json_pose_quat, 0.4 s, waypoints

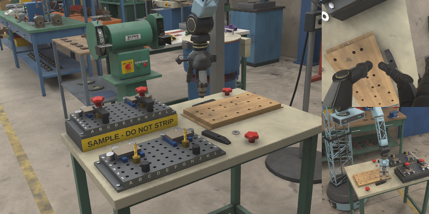R 771 -44 90, 1 0 -100, 70 -72 1, 13, tips 0 -19 176, 30 124 157, 0 17 178, -30 124 157. Camera -29 1169 570, 60 -72 -35, -78 -63 -6
{"arm": {"position": [0.771, -0.044, 0.090], "rotation": [0.002, 0.926, 0.377, 0.004], "gripper": 0.013, "thumb": [0.000, -0.019, 0.176], "index": [0.030, 0.124, 0.157], "middle": [0.000, 0.017, 0.178], "ring": [-0.030, 0.124, 0.157]}}

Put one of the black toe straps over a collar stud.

{"arm": {"position": [0.770, -0.043, 0.089], "rotation": [0.001, 0.926, 0.377, 0.004], "gripper": 0.017, "thumb": [0.000, -0.022, 0.176], "index": [0.030, 0.124, 0.158], "middle": [0.000, 0.020, 0.178], "ring": [-0.030, 0.125, 0.157]}}
